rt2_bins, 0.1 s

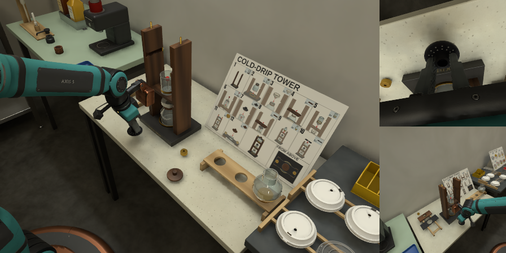R 568 -20 66, 25 -8 -97, 32 95 0, 22. Base. Camera -48 -600 804, 65 37 -67, 50 -87 0

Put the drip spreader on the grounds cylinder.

0 129 126 145 128 128 128 255 128 128 128
